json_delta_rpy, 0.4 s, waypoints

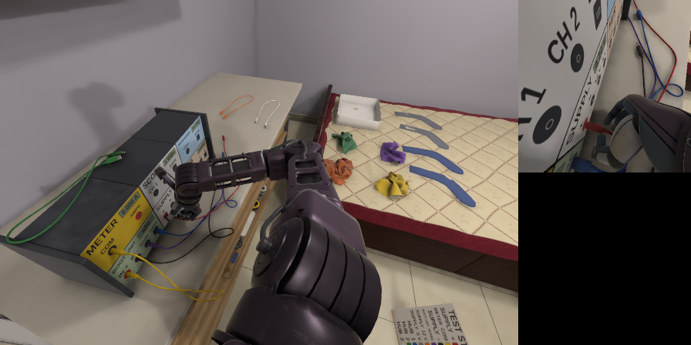R 455 -280 840, 40 60 -69, 5 -77 -64, 9, tips 14 24 90, 14 55 92, 5 37 62, -8 34 55, -18 33 48. Base. Head -65 44. Camera 85 -77 1368, 30 -64 -70, -91 -42 0

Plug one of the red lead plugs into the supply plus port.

{"arm": {"position": {"x": -3.6, "y": -1.1, "z": 0.0}, "rotation": {"roll": 0.0, "pitch": 0.0, "yaw": 0.1}, "grip": 0.07, "thumb": {"thumb_x": 0.7, "thumb_y": 4.1, "thumb_z": 0.7}, "index": {"index_x": 1.1, "index_y": -5.5, "index_z": -0.1}, "middle": {"middle_x": -0.1, "middle_y": 0.0, "middle_z": 0.1}, "ring": {"ring_x": -0.1, "ring_y": 0.1, "ring_z": -0.3}, "little": {"little_x": 0.5, "little_y": -0.1, "little_z": 2.0}}, "base": {"forward": -0.1, "left": 0.0, "turn_left": 0.0}}
